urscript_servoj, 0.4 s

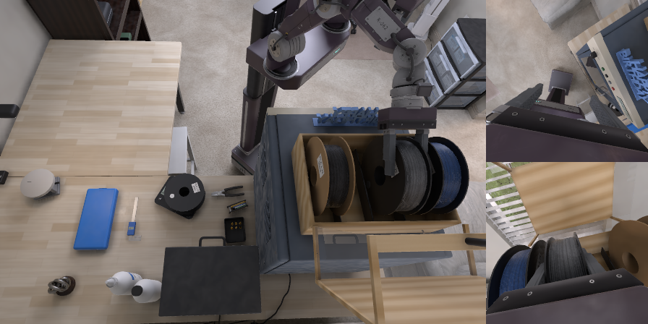R joints 14 23 75 -48 36 59, 606 -446 1542, 62 -61 -50, -70 -71 0, 60. L joints -40 25 40 0 115 40, 342 -51 1540, 0 0 -100, 0 -100 0, 110. Torso joints 955. Camera 490 -910 2093, -28 34 -90, 72 69 4
servoj([0.2487, 0.3956, 1.3078, -0.8459, 0.6316, 1.0227]) # right
rq_move(116) # right
servoj([-0.7031, 0.4408, 0.6967, -0.0007, 2.0046, 0.7033]) # left
rq_move(0) # left
set_torso([0.955])

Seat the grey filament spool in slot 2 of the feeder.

servoj([0.2501, 0.3999, 1.3100, -0.8468, 0.6276, 1.0277]) # right
rq_move(90) # right
servoj([-0.7017, 0.4457, 0.6891, -0.0003, 2.0076, 0.7020]) # left
